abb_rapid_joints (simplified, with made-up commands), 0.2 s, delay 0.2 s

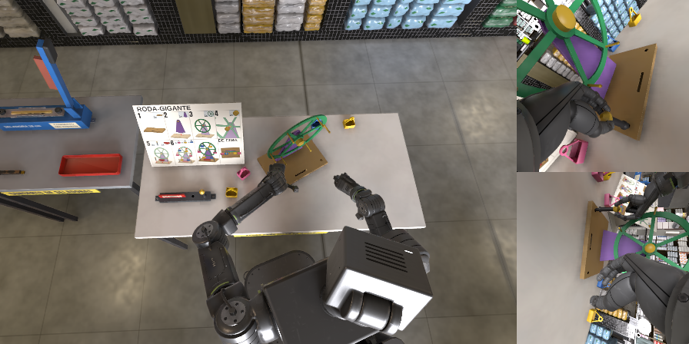R joints -33 14 17 131 24 -47 -64, 367 -339 132, 45 -52 -73, 73 69 -5, 27, tips 12 20 105, 20 58 105, 6 59 105, -8 34 55, -18 32 50. L joints 50 9 -82 83 25 -60 49, 491 -102 102, -3 0 -100, -85 52 3, 15, tips 13 -25 104, 19 -51 105, 5 -54 106, -9 -36 47, -19 -35 42. Torso joints 813. Base. Camera 148 139 1228, 33 -14 -93, -37 -93 1
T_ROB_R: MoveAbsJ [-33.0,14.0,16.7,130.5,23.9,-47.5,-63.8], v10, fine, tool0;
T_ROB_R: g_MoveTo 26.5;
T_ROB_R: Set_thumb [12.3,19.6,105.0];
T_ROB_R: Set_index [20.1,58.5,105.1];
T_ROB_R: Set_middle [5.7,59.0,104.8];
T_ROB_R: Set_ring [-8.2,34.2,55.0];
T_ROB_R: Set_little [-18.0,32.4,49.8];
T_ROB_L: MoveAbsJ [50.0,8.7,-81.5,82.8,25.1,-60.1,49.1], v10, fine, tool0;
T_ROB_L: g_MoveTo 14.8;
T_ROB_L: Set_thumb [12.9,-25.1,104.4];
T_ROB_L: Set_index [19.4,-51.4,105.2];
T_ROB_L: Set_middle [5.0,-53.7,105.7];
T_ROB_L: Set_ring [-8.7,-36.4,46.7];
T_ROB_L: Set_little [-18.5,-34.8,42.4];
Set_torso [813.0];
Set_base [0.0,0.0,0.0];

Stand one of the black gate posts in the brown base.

T_ROB_R: MoveAbsJ [-33.0,13.9,16.7,130.4,24.0,-47.4,-63.8], v10, fine, tool0;
T_ROB_R: g_MoveTo 27.2;
T_ROB_R: Set_thumb [12.4,19.5,105.0];
T_ROB_R: Set_little [-17.8,32.3,49.8];
T_ROB_L: MoveAbsJ [49.6,8.7,-81.7,81.9,24.8,-59.2,48.9], v20, fine, tool0;
T_ROB_L: g_MoveTo 0.5;
T_ROB_L: Set_thumb [12.9,-33.1,102.3];
T_ROB_L: Set_index [19.4,-48.4,104.2];
T_ROB_L: Set_middle [5.0,-47.6,103.7];
T_ROB_L: Set_ring [-8.8,-36.6,46.5];
T_ROB_L: Set_little [-18.2,-34.8,42.4];
